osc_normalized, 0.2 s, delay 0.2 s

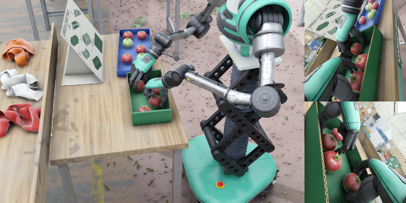R 475 7 34, 35 0 -94, 68 70 25, 59, tips 15 10 125, 24 83 126, 6 84 125, -10 39 63, -22 39 58. L 422 136 33, 17 0 -99, -63 77 -11, 58, tips 15 -10 124, 24 -83 125, 7 -83 125, -10 -40 65, -21 -39 58. Base. Camera 618 1382 1003, -11 -78 -61, -99 16 -2

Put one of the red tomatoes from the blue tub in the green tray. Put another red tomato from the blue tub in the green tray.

[-0.018, -0.094, 0.188, -0.005, 0.039, 0.000, -0.23, 0.000, 0.000, 0.000, 0.000, 0.000, 0.000, 0.000, 0.000, 0.000, 0.001, 0.006, 0.009, 0.000, 0.000, 0.000, 0.001, -0.064, 0.193, 0.003, 0.006, 0.001, -0.21, 0.000, 0.000, 0.000, 0.000, 0.000, 0.000, 0.000, 0.000, 0.000, 0.000, 0.000, 0.000, 0.000, 0.000, 0.000, 0.000, 0.000, 0.000]
